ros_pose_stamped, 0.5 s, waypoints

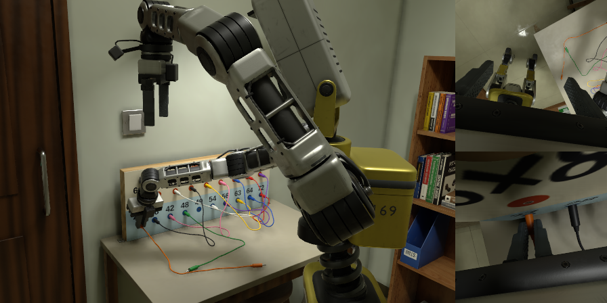R 571 -442 69, 28 -33 -90, -76 -65 0, 11. L 402 -43 523, 0 0 -100, 0 -100 0, 110. Base. Camera 176 805 668, 8 -97 -25, -100 -9 3
right_pose: {position: {x: 0.5709, y: -0.4424, z: 0.0690}, orientation: {x: 0.885, y: -0.408, z: 0.201, w: 0.095}}
right_gripper: {position: 0.0105}
left_pose: {position: {x: 0.4016, y: -0.0427, z: 0.5227}, orientation: {x: 1.000, y: 0.000, z: 0.000, w: 0.000}}
left_gripper: {position: 0.1100}
base: {forward: 0.0000, left: 0.0000, turn_left: 0.000}

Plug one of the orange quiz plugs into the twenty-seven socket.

right_pose: {position: {x: 0.5700, y: -0.4407, z: 0.0697}, orientation: {x: 0.884, y: -0.408, z: 0.208, w: 0.096}}
right_gripper: {position: 0.0255}
left_pose: {position: {x: 0.4011, y: -0.0423, z: 0.5230}, orientation: {x: 1.000, y: 0.000, z: 0.000, w: 0.000}}
